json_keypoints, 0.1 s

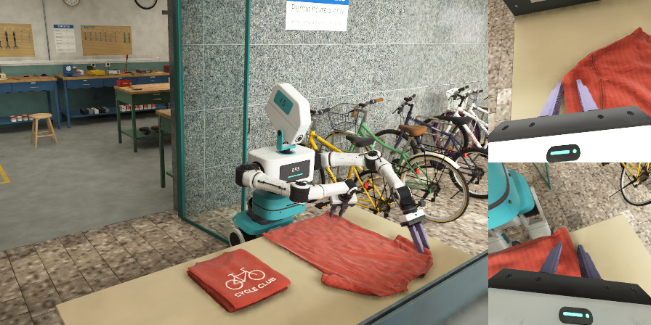R 252 210 819, -49 29 -82, 50 87 0, 39. L 727 259 820, 54 0 -84, -1 -100 0, 36. Base. Camera 1612 -1411 1741, -77 57 -30, 59 81 2
{"right": {"points": [311.1, 176.2, 917.3, 236.9, 184.6, 818.8, 266.6, 236.2, 818.9]}, "left": {"points": [662.2, 259.9, 921.2, 726.4, 231.3, 820.0, 726.8, 287.4, 819.9]}, "base": [0.0, 0.0, 0.000]}

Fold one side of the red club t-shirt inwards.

{"right": {"points": [310.2, 173.6, 916.3, 238.1, 186.1, 817.8, 264.1, 230.5, 817.8]}, "left": {"points": [661.5, 257.9, 918.2, 725.7, 232.6, 816.9, 725.9, 282.4, 816.9]}, "base": [-0.1, 0.0, 0.000]}
